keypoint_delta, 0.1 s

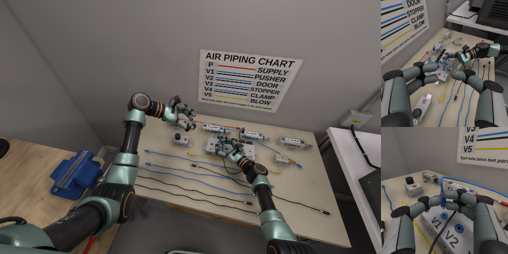R 151 680 499, -53 15 84, 84 -3 54, 4, tips 0 -14 132, 12 6 132, -12 8 131. L 18 503 478, 85 50 14, 17 0 -99, 22, tips 0 20 129, 12 -19 131, -12 -19 131. Base. Camera 769, 0 75 66, 100 0 0

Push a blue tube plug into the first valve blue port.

R500513501504500502497501498t500521485i500484490m500485490 L500500500500500495499500504t500500500i500500500m500500500 B500500500
